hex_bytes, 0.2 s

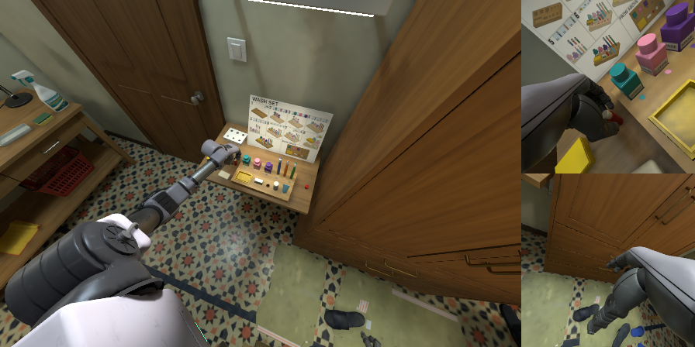R 310 772 -224, 0 100 0, 71 0 70, 96, tips 15 -12 123, 26 105 124, 5 106 125, -16 106 122, -40 102 103. L -145 811 557, 0 100 0, -57 0 -82, 26, tips 15 -26 124, 22 -67 125, 5 -66 125, -11 -40 66, -27 -38 60. Base. Head 45 60. Camera 856, 0 87 50, 100 0 0

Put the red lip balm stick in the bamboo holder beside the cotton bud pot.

8008008008008008000008008008008008008008008008008008008008008008007FE809812800800800CF78008008007FD81B80180081B801800800800800800800800800800800800
